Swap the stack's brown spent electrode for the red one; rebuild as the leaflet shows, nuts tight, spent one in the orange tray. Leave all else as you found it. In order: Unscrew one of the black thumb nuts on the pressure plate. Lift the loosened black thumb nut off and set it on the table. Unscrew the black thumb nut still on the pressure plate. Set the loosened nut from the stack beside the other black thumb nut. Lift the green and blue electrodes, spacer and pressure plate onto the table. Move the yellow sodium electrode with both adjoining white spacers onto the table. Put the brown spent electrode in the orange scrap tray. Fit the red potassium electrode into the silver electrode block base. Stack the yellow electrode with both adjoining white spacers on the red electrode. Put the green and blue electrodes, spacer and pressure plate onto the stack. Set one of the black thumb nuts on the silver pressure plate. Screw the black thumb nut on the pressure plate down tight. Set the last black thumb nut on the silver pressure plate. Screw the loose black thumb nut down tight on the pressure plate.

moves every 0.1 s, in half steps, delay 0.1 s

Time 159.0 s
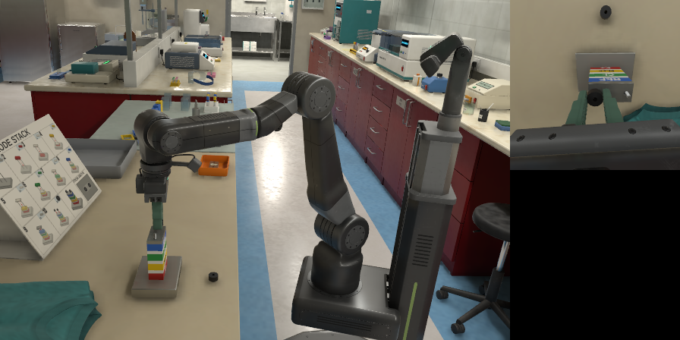C521 R450634493500600500491500400023e535560526

R501500502500618500500
R501500502500620500500
R501498502500620500500
R501498502499618498500
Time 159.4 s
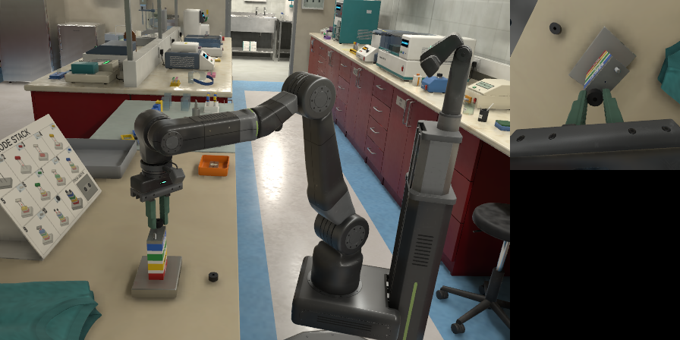C521 R450634493499600500417500445023e535560525

R501498502499618498500
R501498502500620500500
R501498502500620500500
R501498502500620500500
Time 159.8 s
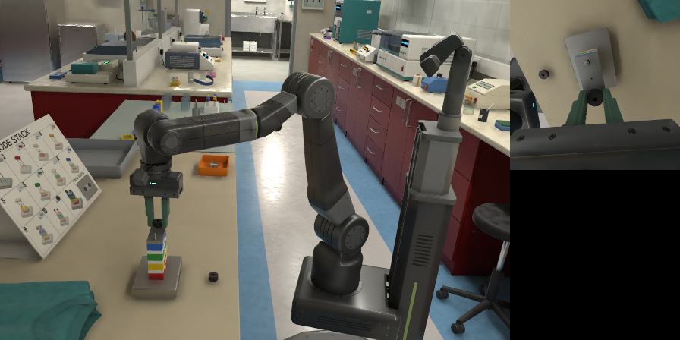C521 R450634493500600500405500531023e535560525

R501498502500620500500
R501498502500618500500
R501498502500618500500
R501498502500620500500
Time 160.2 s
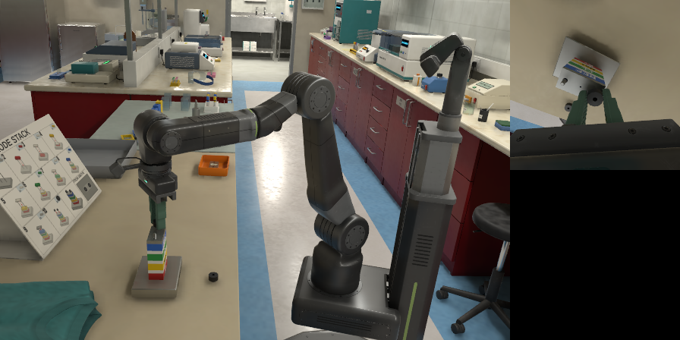C521 R450634493500600500465500594023e535560525

R501498502500620500500
R501498502500618500500
R501498502500618500500
R501498502500620500500
